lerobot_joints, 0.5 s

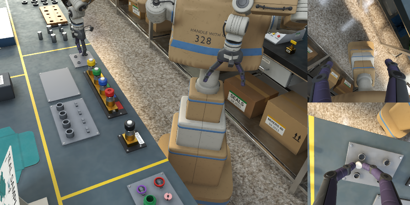R joints 56 127 -118 76 -36 32 4, -111 -718 20, 0 0 -100, 69 72 0, 14, tips 0 -15 146, 0 16 146. L joints 121 -2 -89 105 -81 29 -71, 282 31 193, 0 0 -100, 0 -100 0, 126, tips 0 75 146, 0 -74 147. Torso joints 502. Base. Camera 1257 -131 828, -77 -9 -63, -15 99 4
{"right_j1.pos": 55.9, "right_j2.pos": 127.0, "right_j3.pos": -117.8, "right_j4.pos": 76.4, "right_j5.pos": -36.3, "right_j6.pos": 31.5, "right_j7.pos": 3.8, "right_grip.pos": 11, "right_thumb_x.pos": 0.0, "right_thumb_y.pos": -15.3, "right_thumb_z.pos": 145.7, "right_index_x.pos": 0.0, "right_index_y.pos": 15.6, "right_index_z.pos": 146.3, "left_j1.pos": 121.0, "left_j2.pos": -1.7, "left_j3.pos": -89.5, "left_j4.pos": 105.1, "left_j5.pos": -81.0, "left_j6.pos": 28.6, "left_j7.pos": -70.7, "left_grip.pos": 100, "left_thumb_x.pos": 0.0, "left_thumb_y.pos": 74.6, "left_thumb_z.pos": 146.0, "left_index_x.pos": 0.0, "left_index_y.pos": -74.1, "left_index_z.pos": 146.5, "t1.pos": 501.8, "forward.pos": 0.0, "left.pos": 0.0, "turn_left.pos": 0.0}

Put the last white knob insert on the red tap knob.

{"right_j1.pos": 46.7, "right_j2.pos": 134.1, "right_j3.pos": -104.2, "right_j4.pos": 87.5, "right_j5.pos": -41.4, "right_j6.pos": 30.9, "right_j7.pos": 7.4, "right_grip.pos": 0, "right_thumb_x.pos": 0.0, "right_thumb_y.pos": -8.3, "right_thumb_z.pos": 143.9, "right_index_x.pos": 0.0, "right_index_y.pos": 6.1, "right_index_z.pos": 143.6, "left_j1.pos": 121.0, "left_j2.pos": -1.6, "left_j3.pos": -89.5, "left_j4.pos": 105.2, "left_j5.pos": -81.0, "left_j6.pos": 28.6, "left_j7.pos": -70.8, "left_grip.pos": 100, "left_thumb_x.pos": 0.0, "left_thumb_y.pos": 74.6, "left_thumb_z.pos": 146.0, "left_index_x.pos": 0.0, "left_index_y.pos": -74.1, "left_index_z.pos": 146.5, "t1.pos": 501.9, "forward.pos": -0.1, "left.pos": -0.1, "turn_left.pos": 0.0}
